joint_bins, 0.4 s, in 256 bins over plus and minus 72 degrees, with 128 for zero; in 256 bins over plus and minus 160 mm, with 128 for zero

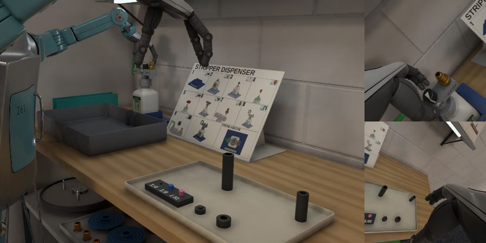R joints 119 60 -71 112 82 -96 50, 502 -281 334, 0 0 -100, 100 0 0, 96, tips 15 -12 123, 21 106 124, 4 106 125. L joints 102 92 -68 83 78 -76 15, 460 642 248, 1 0 -100, -91 -42 -1, 50, tips 15 -14 124, 23 -80 125, 7 -80 125. Torso joints 230. Base. Camera 449 -960 381, 10 97 -23, 99 -11 1

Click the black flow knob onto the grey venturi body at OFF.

128 128 128 128 128 128 128 255 128 128 128 128 128 128 128 128 128 123 129 125 135 118 129 149 134 128 128 128 128 128 128 128 128 128 128 128 128 128
